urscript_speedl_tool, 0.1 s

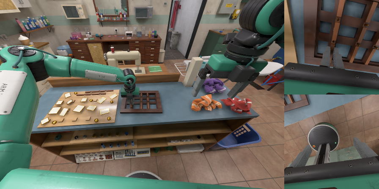R 238 216 233, 0 100 0, 100 0 -6, 110. L -73 493 436, 0 100 0, 100 0 0, 8. Base. Camera 531, 0 69 72, 100 0 0

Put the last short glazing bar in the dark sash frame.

speedl(in_tool([0.000, 0.000, 0.000, 0.00, 0.00, 0.00]), a=5) # right
rq_move(0) # right
speedl(in_tool([0.000, 0.002, 0.038, 0.00, 0.00, 0.00]), a=5) # left
rq_move(254) # left
set_base([0.000, 0.000, 0.00])
